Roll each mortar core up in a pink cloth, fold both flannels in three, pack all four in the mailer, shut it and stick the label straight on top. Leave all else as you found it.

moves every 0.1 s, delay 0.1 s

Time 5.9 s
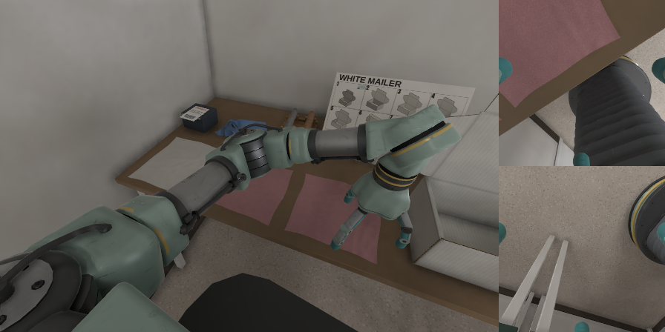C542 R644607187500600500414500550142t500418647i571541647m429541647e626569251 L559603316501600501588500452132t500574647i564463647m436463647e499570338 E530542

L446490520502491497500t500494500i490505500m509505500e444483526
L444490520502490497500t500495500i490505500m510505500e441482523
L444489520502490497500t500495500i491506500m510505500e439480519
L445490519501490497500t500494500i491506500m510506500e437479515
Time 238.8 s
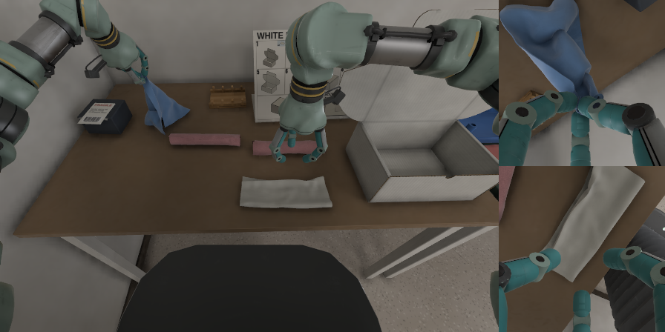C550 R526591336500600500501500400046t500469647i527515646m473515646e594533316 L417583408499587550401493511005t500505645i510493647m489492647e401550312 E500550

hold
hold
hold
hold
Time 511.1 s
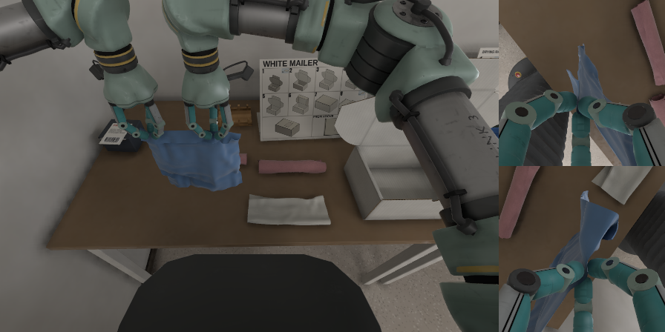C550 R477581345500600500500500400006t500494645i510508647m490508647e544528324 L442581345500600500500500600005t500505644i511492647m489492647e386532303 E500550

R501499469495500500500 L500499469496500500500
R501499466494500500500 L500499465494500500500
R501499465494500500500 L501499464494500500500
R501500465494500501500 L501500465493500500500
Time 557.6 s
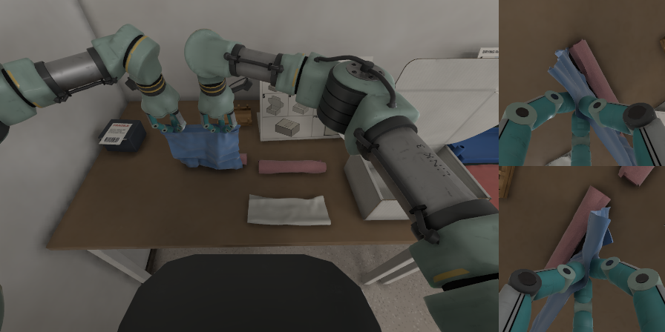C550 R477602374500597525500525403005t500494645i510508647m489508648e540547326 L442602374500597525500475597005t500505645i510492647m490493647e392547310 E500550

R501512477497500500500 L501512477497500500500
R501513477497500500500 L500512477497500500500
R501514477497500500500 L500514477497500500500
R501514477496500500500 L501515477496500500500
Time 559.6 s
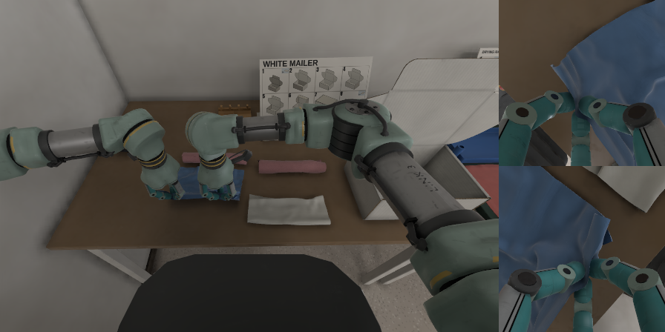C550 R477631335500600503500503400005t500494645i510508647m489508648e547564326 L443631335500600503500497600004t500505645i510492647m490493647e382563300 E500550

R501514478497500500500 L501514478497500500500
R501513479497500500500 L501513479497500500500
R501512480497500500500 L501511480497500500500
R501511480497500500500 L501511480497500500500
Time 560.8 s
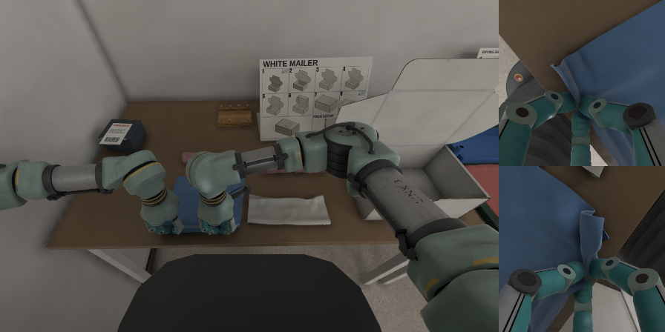C550 R477645317500600495501495400005t500494645i510508647m489508648e546574324 L443645317500600495500505600005t500505645i510492647m490493647e379572294 E500550

R501506502504500501500 L501506502504500500500
R501506503505500500500 L501505504504500500500
R501505504 L500504504504500500500
R501504504 L501504504
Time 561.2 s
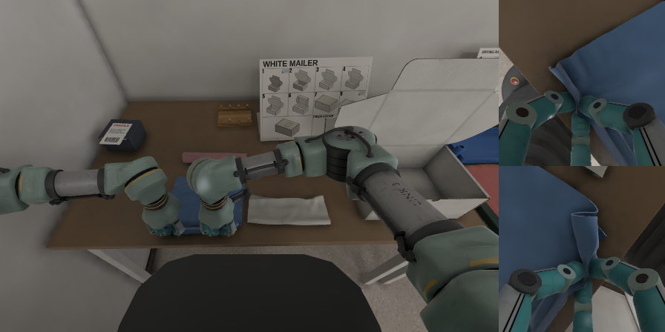C550 R477648317500600499501499400005t500494645i510508647m489508648e546576323 L443648317500600499499501600004t500505645i510492647m490493647e379573294 E500550

R501504503501500500500 L501504503
R501504502e501510497 L501504502
R501503500e501507498 L501503500
R501502500e501506498 L500502499
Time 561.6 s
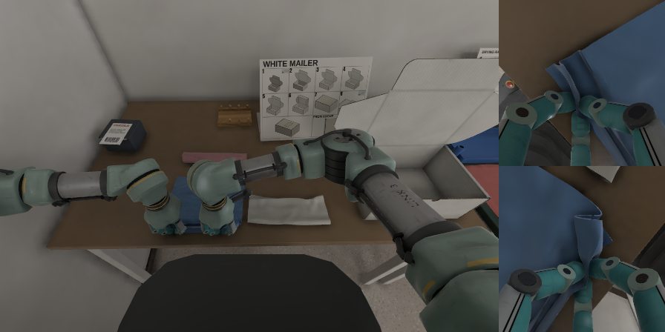C550 R477650319500600500501500400005t500495645i510508647m489508647e546577323 L443650319500600501500499600004t500505645i510492647m490493647e379574294 E500550

R502502500501500500500 L500501499
hold
hold
hold
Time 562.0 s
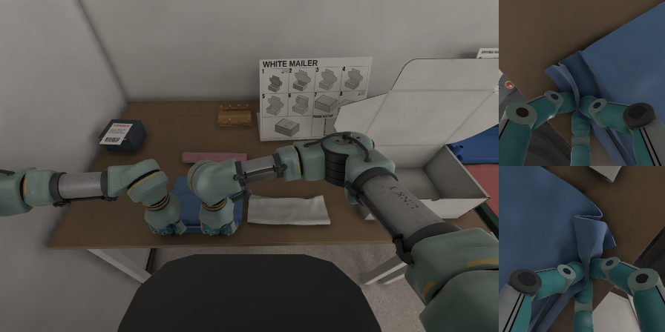C549 R479650319499600501500501400005t500495645i510508647m490508647e548578323 L444650319500600501500499600004t500505645i510492647m490493647e381574295 E500550

Lt500508499
hold
Lt500510501
Lt500513502
Lt500514502
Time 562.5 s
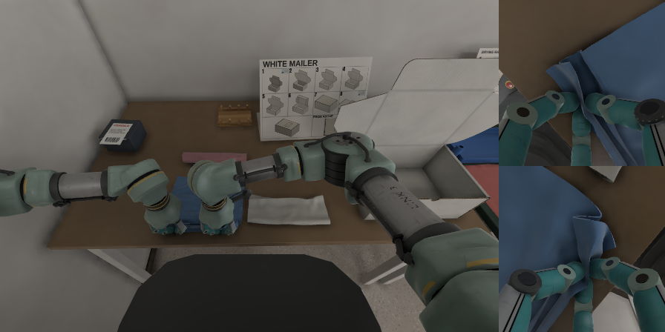C549 R479650319499600501500501400005t500495645i510508647m490508647e548578323 L444650319500600501500499600008t500514644i510494646m490494647e381575295 E500550

Lt500511502
hold
hold
hold
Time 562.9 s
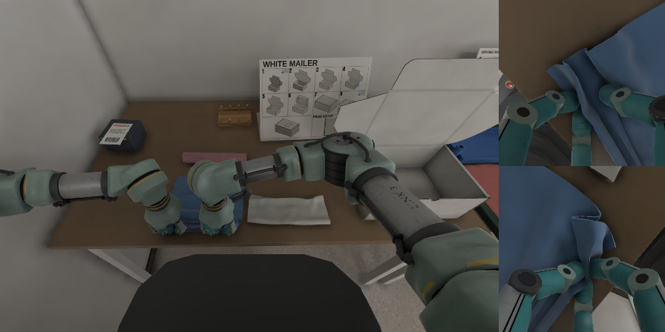C549 R479650320499600501500501400005t500495645i510508647m490508647e548578323 L444650319500600501500499600018t500528647i509494646m490494647e381575295 E500550

Rt500491500
Rt500493499
Rt500491500
Rt500488501
Rt500487502
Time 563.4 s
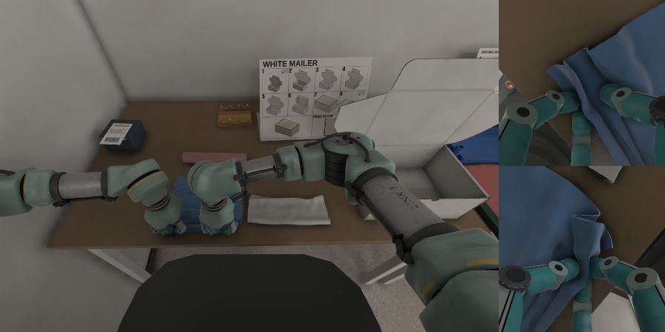C549 R479650320500600501500501400008t500487644i510506646m490506646e548578323 L444650319500600501500499600018t500528647i509494646m490494647e381574295 E500550

Rt500486502
Rt500485501
R501501499t500485501
Rt500485500
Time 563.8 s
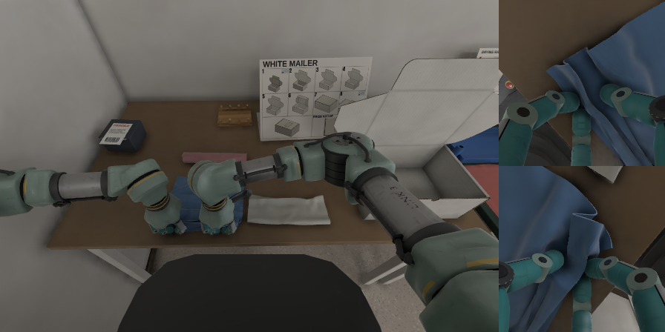C549 R479650320500600501500501400019t500470647i510506646m490506646e548578323 L444650319500600501500499600018t500528647i509494646m490494647e381574295 E500550

Rt500487500
hold
hold
hold
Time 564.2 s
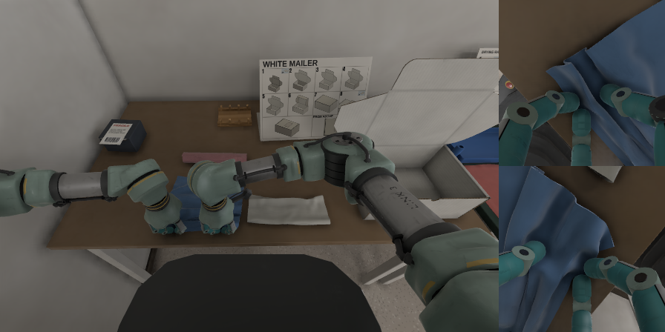C549 R479650319500600501500501400030t500453647i510506646m491505646e548578323 L444650319500600501500499600018t500528647i509494646m491494647e381574295 E500550

Lt500502500
Lt500515501
Lt500520502
Lt500520501
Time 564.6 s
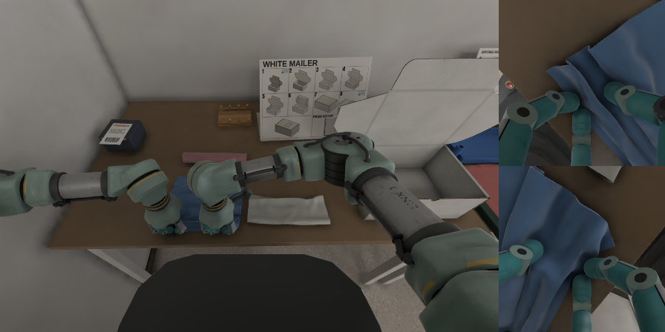C549 R479650319500600501500501400031t500452647i510506646m491505646e548578323 L444650319500600501500499600023t500536647i509494646m491494647e381574295 E500550

Lt500520500
L501501499t500520498
Lt500516498
Lt500511499
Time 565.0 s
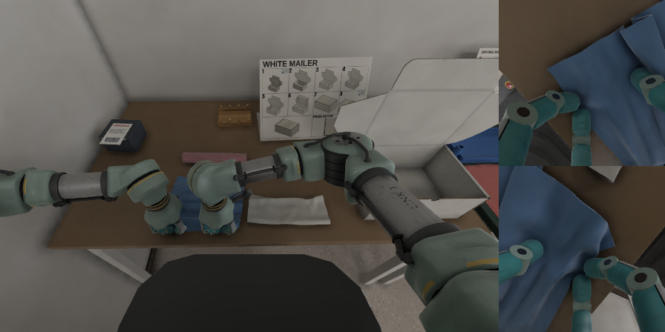C549 R479650319500600501500501400031t500452647i510506646m491505646e548578323 L444650319500600501500499600040t500561647i509494646m491494646e381574295 E500550

Lt500507500
hold
Lt500502500
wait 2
Rt500486500
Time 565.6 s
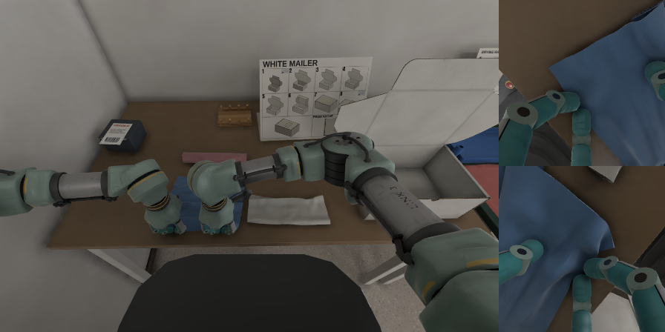C549 R479650319500600501500501400031t500452647i510506646m491505646e548578323 L444650319500600501500499600046t500571647i510494646m491494646e381575295 E500550

hold
Rt500488500
Rt500491500
Rt500493500
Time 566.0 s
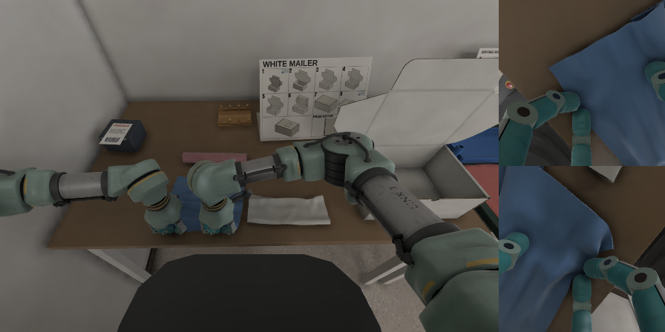C549 R479650319500600501500501400040t500437647i510506646m491505646e548578323 L444650319500600501500499600046t500571647i510494646m491494646e381575295 E500550

Rt500493500
Rt500493500
Rt500493499
Rt500495499
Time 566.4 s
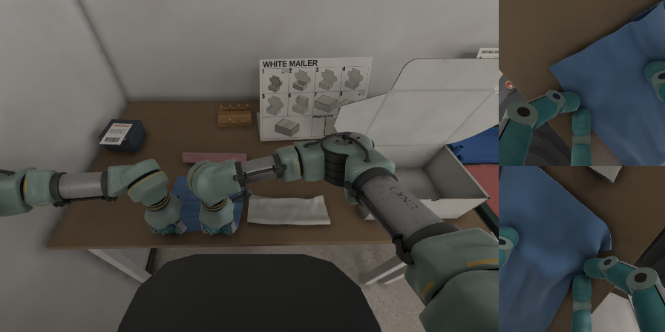C549 R479650319500600501500501400047t500428647i510506646m491505646e548578323 L444650319500600501500499600046t500571647i510494646m491494646e381575295 E500550

hold
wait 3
R502500499498500500500 L501499498499500500500
R502499498496500500500 L501498498497500500500
R501497496494500500500 L501497496494500500500
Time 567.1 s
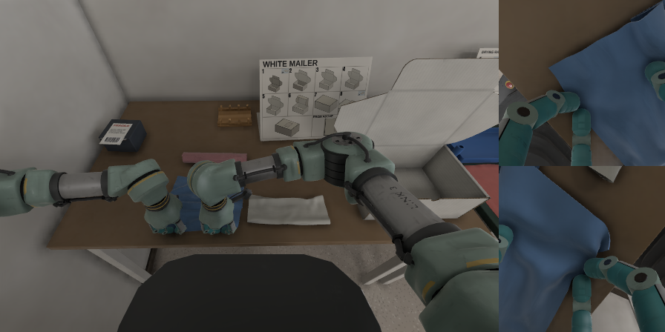C549 R479650319500600501500501400049t500424646i510506646m491505646e548578323 L444650319500600500500500600046t500571647i510494646m491494646e381574295 E500550

R501495494493500500500 L501495495493500500500
R501495493493500500500 L500495493493500500500
R501495492494500500500 L501495492494500500500
R501496490495501500500 L501496490495500500500
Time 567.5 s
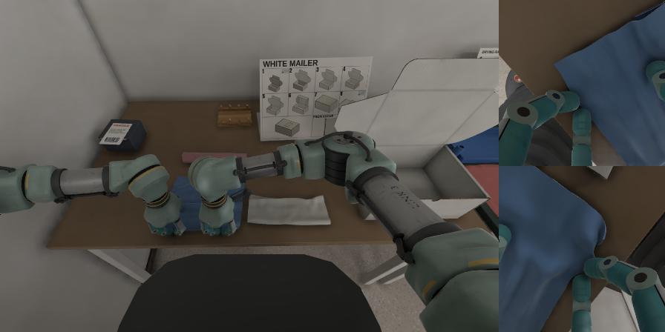C550 R477649317500600493501493400050t500423646i510506646m490505647e546578323 L443649317500600493500507600047t500572647i510494647m490494647e380574295 E500550

R501497488495500500500 L501497488496500500500
R501498487496500500500 L500498486497500500500
R501499486497500500500 L500498485497500501500
R501499485 L501498485
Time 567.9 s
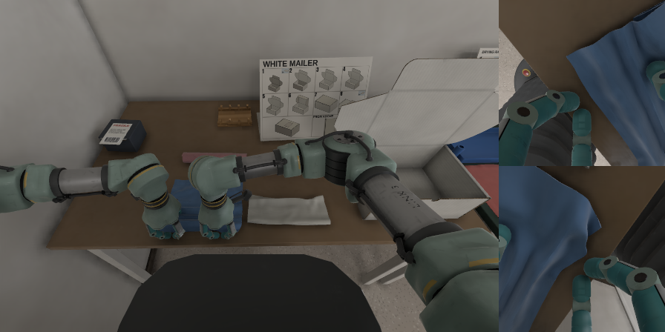C550 R477648314500599488500488401050t500423646i510506646m490505647e546578323 L443649314500599488500512599047t500572647i510494647m490494647e380574295 E500550

R501499485498500500500 L501498486498500500500
R501498486497500500500t500501501 L501498487498500500500
R501497487 L500497488498500500500
R500493491 L501493491
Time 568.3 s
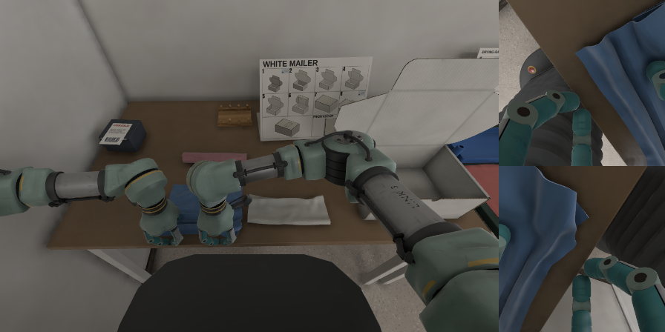C550 R477648309500599486500486401051t500422646i510506646m490505647e546578323 L443648309500599486500514599047t500572647i510494647m490494647e379574294 E500550

R500490494500500500500 L501489494
R500487497 L501486498501500500500e498490502
R501485500501500500500 L501485500
R502483506502500500500 L501483506503500500500
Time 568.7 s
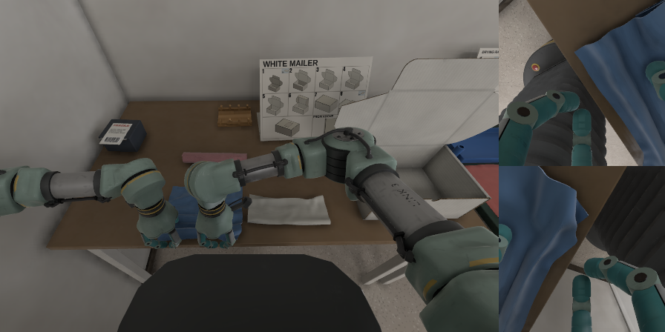C550 R477645307500599485500485401050t500423647i510506646m490505647e546576324 L443645307500599485500515599047t500571647i510494647m490494647e378572293 E500550

R503481513503500500500 L502481513503500500500
R505482521504500500500 L503482521504500500500
R505484526504500500500 L503484526504500500500
R506487529504500500500 L503487529504500500500
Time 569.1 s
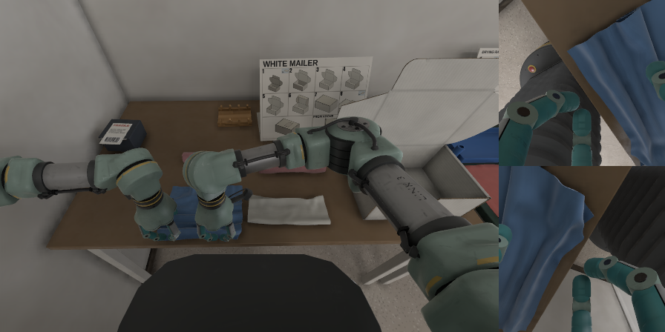C550 R478640311500599488500488401050t500423647i510506646m490505647e547570325 L443640311500599489500511599047t500571647i510494647m490494647e378568295 E500550

R505489530504500500500 L503489530504500500500
R505492531504500500500 L503492531504500500500
R505495531504500501500 L502494531504500500500
R505497531504500500500 L502497531504500500500
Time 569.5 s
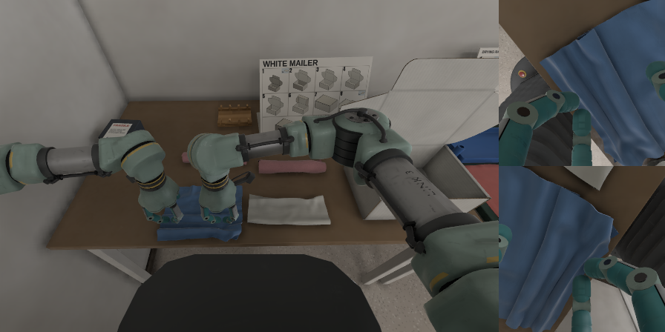C550 R479636322500600493500493400050t500423647i510506646m490505647e548567326 L444636322500600493500507600047t500571647i510494647m490494647e380566298 E500550

R505499531504500500500 L503498531504500501500
R505500532504500500500 L503499532504500501500
R505501531 L503500531503500500500
R505501526503500500500 L502501526503500500500
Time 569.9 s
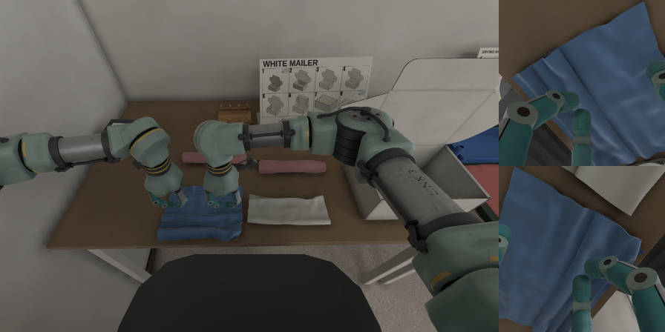C550 R480636334500600497500497400050t500423647i510506646m490505647e549567326 L444636333500600497500502600047t500571647i510494647m490494647e384565301 E500550

R503501519 L502501519
R502500510 L501500511
hold
hold
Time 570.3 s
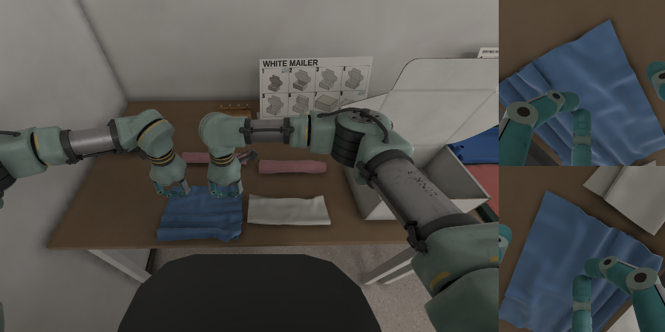C550 R481636341500600499500499400050t500423647i510506646m490505647e549567325 L444636341500600500500500600047t500571647i510494647m490494647e386565304 E500550

hold
Lt500488501
Lt500477502
Lt500478501
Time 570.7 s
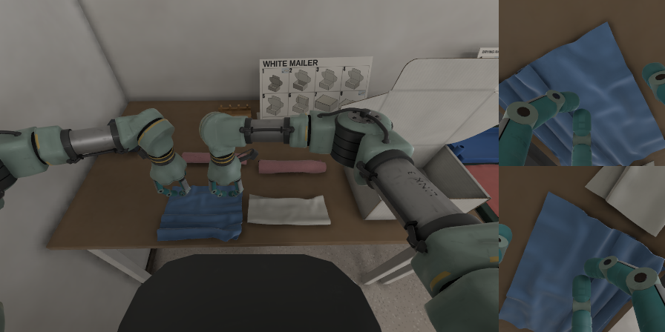C550 R481636342500600500500500400050t500423647i510506646m490505647e549568326 L444636342500600500500500600042t500564648i510494647m490494647e387565304 E500550

Lt500482499
Lt500490498
hold
hold
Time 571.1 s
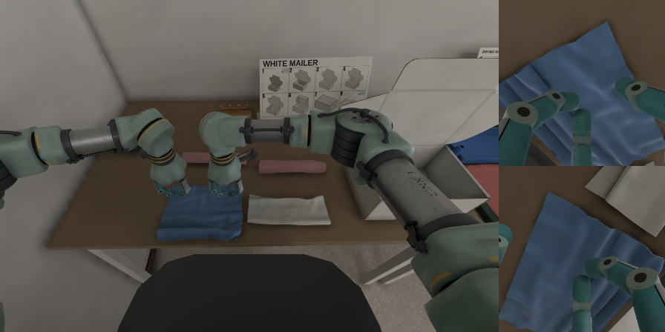C550 R481636342500600500500500400050t500423647i510506646m490505647e549568326 L444636342500600500500500600027t500542647i510494647m490494647e386565304 E500550

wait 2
Rt500516502
Rt500522504
Rt500521502
Rt500516500
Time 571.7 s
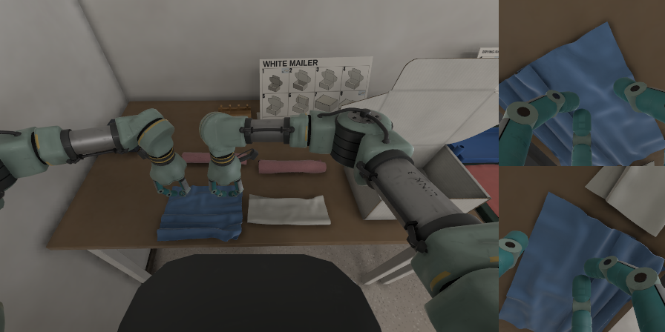C550 R481636342500600500500500400039t500441650i510506646m490505647e549568326 L444636342500600500500500600027t500541646i510494647m490494647e386565304 E500550

Rt500511498
Rt500510497
Rt500507498
hold
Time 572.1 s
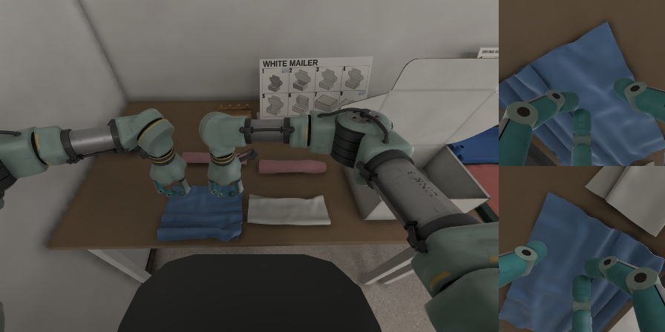C550 R481636342500600500500500400028t500457647i510506646m490505647e549568326 L444636342500600500500500600027t500541646i510494647m490494647e386565304 E500550

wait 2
R500502497 L501502496
R500505494501500500500 L500506492501500500500
R499511489 L499511488
R499514486 L498514485
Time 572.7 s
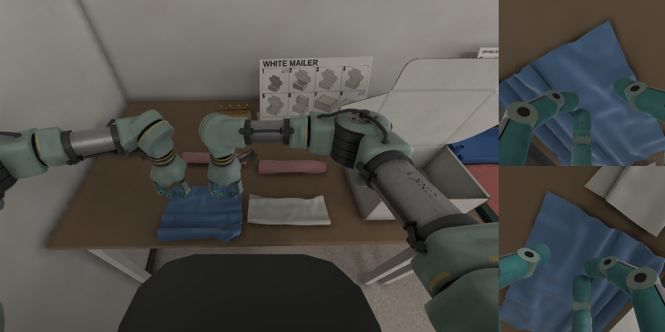C550 R481637341500600500500500400027t500459647i510506646m490505647e549568325 L444637341500600500500500600027t500541646i510494647m490494647e386566303 E500550

R499517485501500501500 L498516484501500500500
R499518486 L498518484
R499516489501500500500 L499516487501500500500
R500513492 L500513490
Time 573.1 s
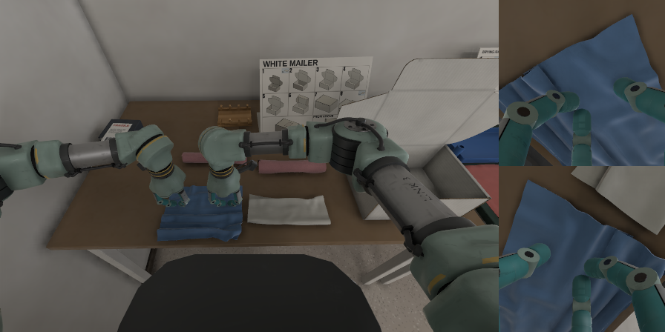C550 R480643337500600501500501400027t500459647i510506646m490505647e549572325 L443643336500600501500499600027t500541646i510494647m490494647e384569301 E500550

R501510494 L501510493
R501509495 L501509495
R501507497 L501507497
R501506498 L501505498
